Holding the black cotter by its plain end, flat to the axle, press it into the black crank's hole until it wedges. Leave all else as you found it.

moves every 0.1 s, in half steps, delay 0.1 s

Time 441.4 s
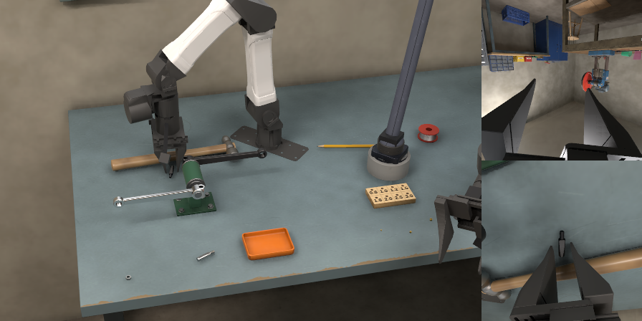C535 R456777639498598518401500486025 L599751522447533422576479439075

hold
hold
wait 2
R497504483500498498500
R485488460500492500500
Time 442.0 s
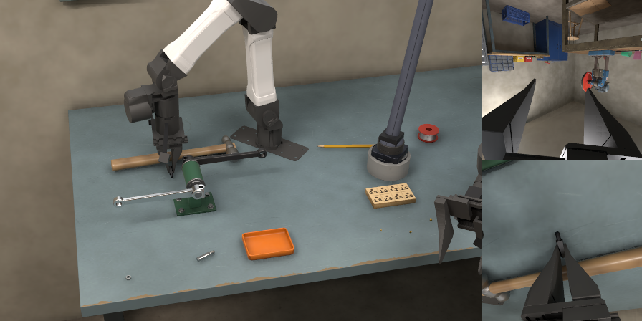C535 R456777639497598517401499486008 L599751522447533422576479439075

R469474431497482507500
R453462407491474517500
R447464392487466524500
R450474389489460526500
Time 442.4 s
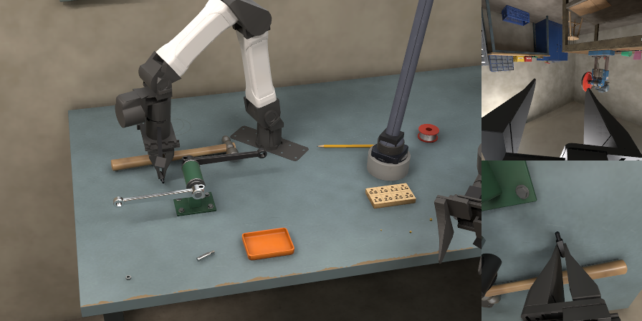C535 R450772625489598513404493473008 L599751522447533422576479439075

R461488395489462524500
R471500409492466521500
R481514427495476515500
R490524447496484511500
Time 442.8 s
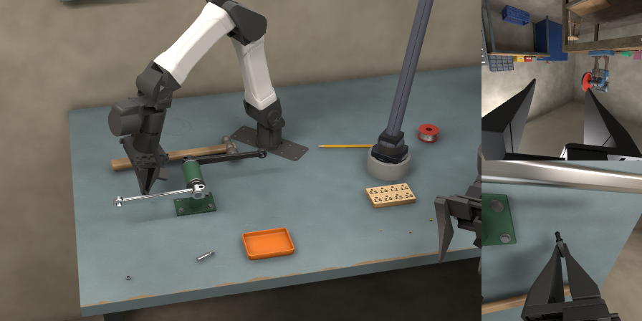C535 R443771606472596502416476452008 L599751522447533422576479439075

R495528471
R496526487
R500526498
R502526500
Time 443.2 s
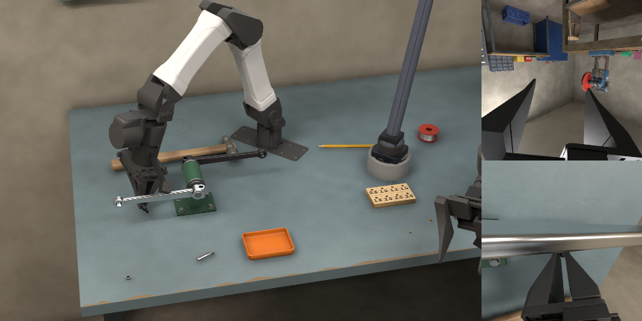C535 R442775600469595498419472449008 L599751522447533422576479439075

R502520502
R500510500502500500500
hold
hold
R502504502
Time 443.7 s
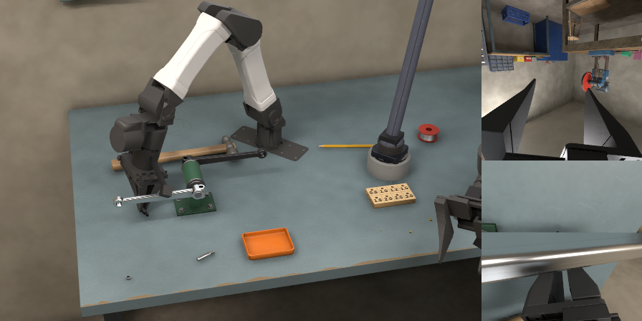C535 R442777600468595498419472448008 L599751522447533422576479439075

R500500500500500500516
R500498498
hold
hold
R504502503501500496500
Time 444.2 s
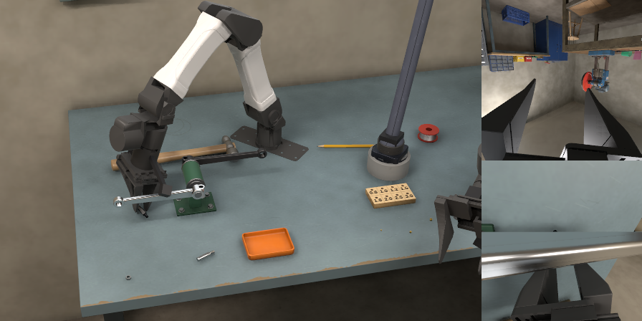C535 R441776599467594497419470449024 L599751522447533422576479439075

R503490505494498487500
R503478505488494475500
R498478508481494464500
R498486508474492456500
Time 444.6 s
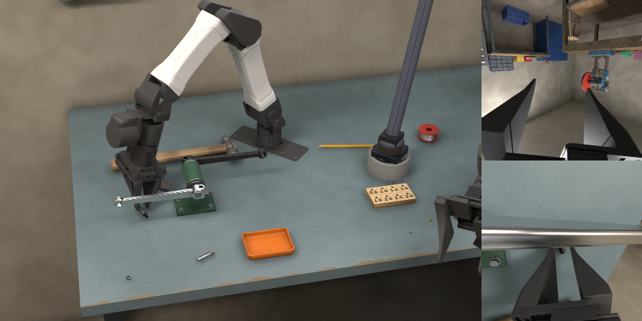C535 R441774600475596493418475449024 L599751522447533422576479439075

R500494510470492454500
R500498508472492454500
R499502506475492459500
R497502506479494463500
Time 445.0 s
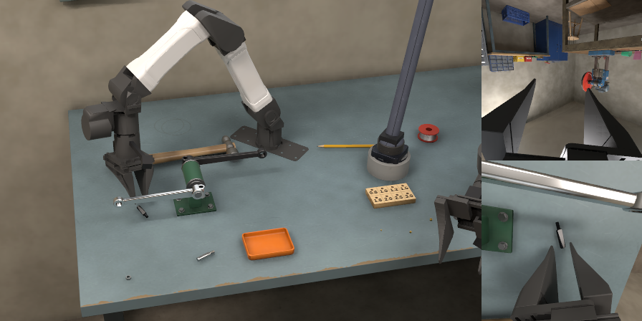C535 R441772602505597474415490448024 L599751522447533422576479439075

R499504506481494470500
R497504504486496479500
R498504502492498488500
hold
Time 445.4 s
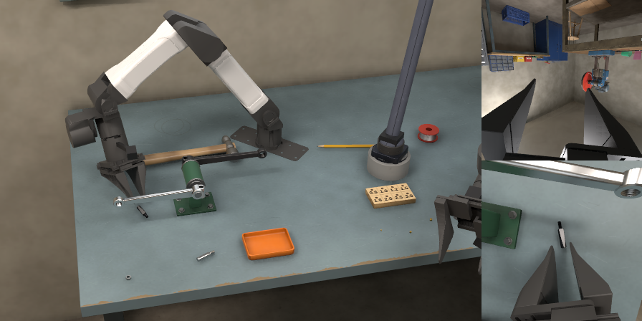C535 R441773603525589463417501445024 L599751522447533422576479439075

R500500500
hold
R500502500498500498496
R500508500495500495500
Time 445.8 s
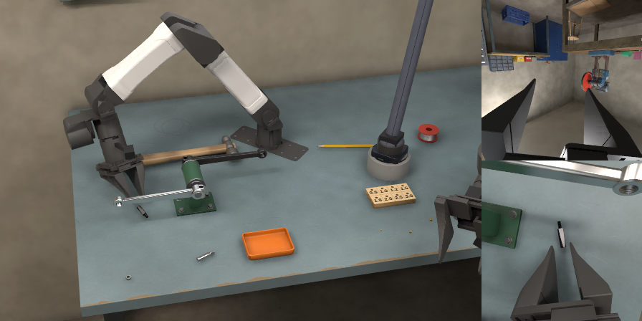C535 R441773603527589462417501445023 L599751522447533422576479439075

R500514498491500492500
R500516500490500490500
R500516500490500490500
R498516500
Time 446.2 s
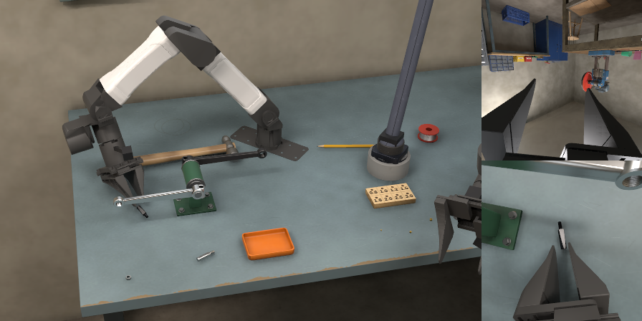C535 R441775603531585458417503445020 L599751522447533422576479439075

R500516500
R500514500
R502514500
R502512500
